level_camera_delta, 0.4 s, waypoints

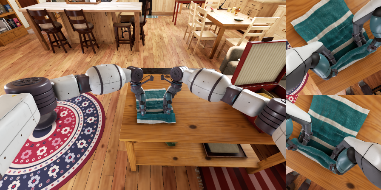R 159 626 479, -11 59 -80, -7 80 60, 21, tips 22 38 153, 30 79 155, 6 80 155. L 1 626 471, 10 60 -80, -7 -79 -60, 21, tips 22 -38 153, 30 -78 154, 6 -80 155. Base. Head 0 45. Camera 1450, 0 71 71, 100 0 0

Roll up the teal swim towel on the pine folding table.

R500502507499500500503t500500500i500500500m499506502 L500502507499500500503t499501500i500499500m499493502 B500500500
